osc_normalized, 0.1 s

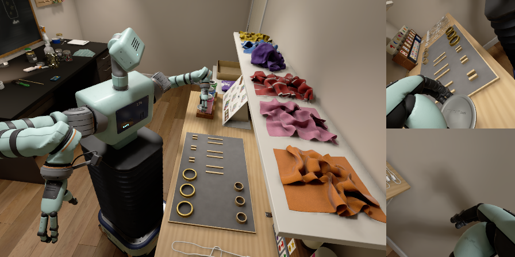R 358 -460 321, 0 0 -100, 50 -87 0, 81, tips 13 -10 103, 18 89 104, 3 90 105. L 174 476 139, -4 -2 -100, -71 71 1, 63, tips 13 0 104, 18 -75 105, 4 -76 105. Base. Camera 759 -533 852, -42 67 -61, 81 58 7

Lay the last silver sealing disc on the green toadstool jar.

[0.000, 0.000, 0.000, 0.000, 0.000, 0.000, -1.00, 0.000, 0.000, 0.000, 0.000, 0.000, 0.000, 0.000, 0.000, 0.000, -0.061, 0.116, 0.057, -0.003, 0.006, 0.156, -0.51, 0.000, 0.000, 0.000, 0.000, 0.000, 0.000, 0.000, 0.000, 0.000, 0.000, 0.000, 0.000]
